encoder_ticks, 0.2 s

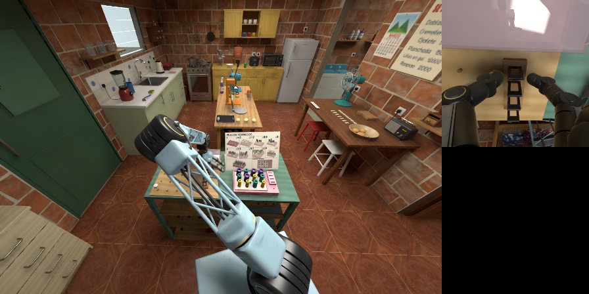R joints -40 57 -47 98 50 49 81, 747 94 938, -1 -4 -100, -32 -95 4, 38, tips 0 -31 176, 30 125 157, 0 29 178, -30 124 157. Torso joints 605. Base. Head -15 41. Camera 22 181 1765, 73 -20 -65, -27 -96 0
1589,2697,1518,3159,2619,2609,2964,38,0,-31,176,30,125,157,0,29,178,-30,124,157,605,0,0,2048,1873,2510

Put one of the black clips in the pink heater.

1588,2704,1515,3160,2631,2607,2956,38,0,-32,176,30,124,157,0,30,177,-30,124,157,606,0,0,2048,1873,2510
